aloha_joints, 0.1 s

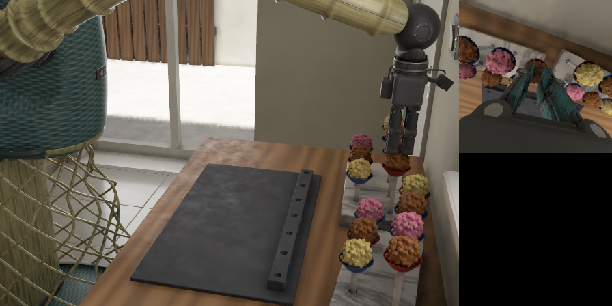R joints 121 19 29 59 -36 -71 15, 967 -292 194, 0 1 -100, -3 -100 -1, 18. Torso joints 604. Base. Camera 842 -1386 627, -18 90 -40, 98 20 0
[2.107, 0.340, 0.499, 1.035, -0.630, -1.231, 0.262, 0.16, 0.604, 0.000, 0.000, 0.000]

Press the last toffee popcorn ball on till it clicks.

[2.093, 0.339, 0.497, 1.034, -0.629, -1.219, 0.260, 0.16, 0.603, 0.000, 0.000, 0.000]
